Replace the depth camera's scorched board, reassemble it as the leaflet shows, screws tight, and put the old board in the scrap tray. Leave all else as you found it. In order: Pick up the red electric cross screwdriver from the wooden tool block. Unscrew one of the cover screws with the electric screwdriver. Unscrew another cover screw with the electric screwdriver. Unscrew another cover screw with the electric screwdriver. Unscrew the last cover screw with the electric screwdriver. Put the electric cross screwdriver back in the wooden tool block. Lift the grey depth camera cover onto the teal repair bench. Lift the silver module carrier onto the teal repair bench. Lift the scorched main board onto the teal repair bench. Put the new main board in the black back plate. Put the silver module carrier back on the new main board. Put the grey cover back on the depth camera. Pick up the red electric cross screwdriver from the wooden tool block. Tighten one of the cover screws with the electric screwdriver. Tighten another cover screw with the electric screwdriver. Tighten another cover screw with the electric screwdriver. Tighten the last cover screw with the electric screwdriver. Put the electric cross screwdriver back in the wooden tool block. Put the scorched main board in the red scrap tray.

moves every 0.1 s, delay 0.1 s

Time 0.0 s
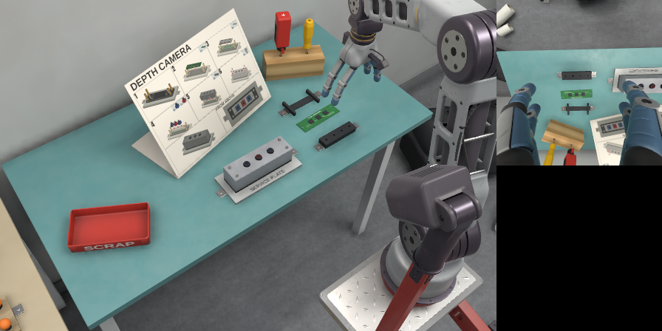C552 R569731489501600499418500442126t518426647i518574647m482574647r482426647e593631405

hold
R496499506501501501500t500504500i500496500m500496500r500504500
R491498515502504501500t500507500i500493500m500493500r500507500
R485498526503507502500t500510500i500490500m500490500r500510500
R479497535505509503500t500510500i500490500m500490500r500510500
R475496540506510504500t500509500i500490500m500490500r500510500
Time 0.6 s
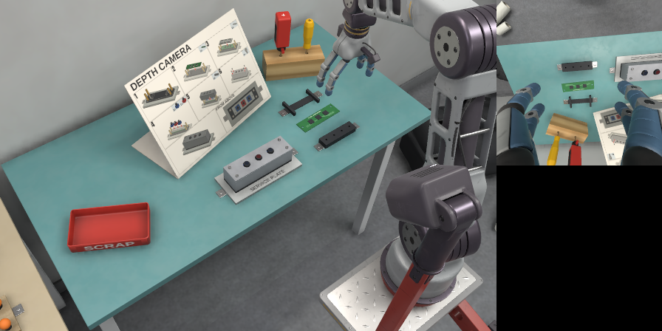C552 R564730498498600503414500448114t518435647i518565647m482565647r482435647e592633410

R474495542506510504500t500507500i500490500m500490500r500510500
R474496544506511503500t500505500i500489500m500489500r500511500
R474496544507511503500t500505500i500489500m500489500r500511500
R473495543507511503500t500506500i500489500m500489500r500511500
R473495543507511503500t500507500i500489500m500489500r500511500
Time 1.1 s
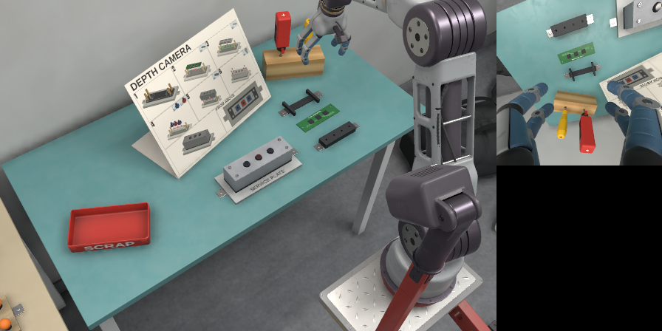C552 R550728522495599515406500467087t518446647i518549647m482549647r482451647e585639425

R473496543507511502500t500508500i500496500m500496500r500504500
R474496543508510502500t500508500i500496500m500496500r500504500
R474496542508510502500t500509500i500497500m500497500r500503500
R475496541507510501500t500501500i500493499m500493499r500507499
R478497534506509501500t500513498i500476495m500476495r500524495
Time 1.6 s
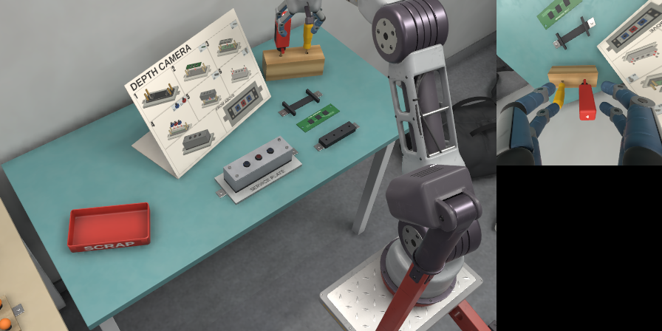C552 R536725546496596528401500487066t518458647i518540647m482540647r482460647e576650440

R484498526505506501500t500502500i500500499m500500499r500500499
R491497515503504500500t500502500i500506501m500506501r500494501
Ri500512502m500512502r500488502
hold
Rt500499500
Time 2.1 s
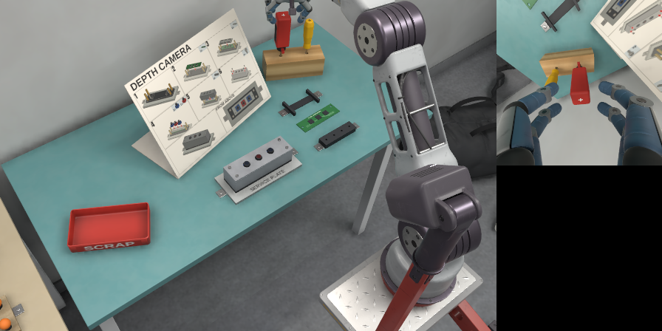C552 R530724556499594534400500495060t518462647i518538647m482538647r482462647e570658448

hold
R499506502
R499515506501501501500
R499526509
R499533512
R498537514t500504500i500496500m500496500r500504500
